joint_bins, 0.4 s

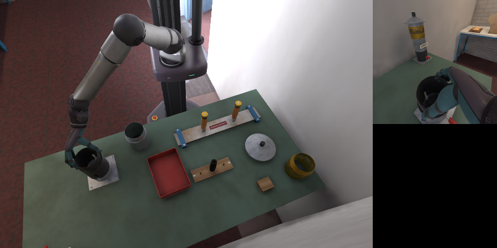R joints 34 49 -29 90 -77 -41 122, 528 -429 175, 52 32 -79, 52 -86 -1, 89, tips 15 -9 124, 21 94 125, 4 96 125, -12 98 122, -27 87 110. Torso joints 675. Base. Camera 926 -69 987, -51 8 -86, 18 98 -2

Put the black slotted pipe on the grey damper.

131 139 132 127 143 128 112 198 128 127 128 128 128 128 128 128 128 128 127 128 128 128 128 128 128 128 128
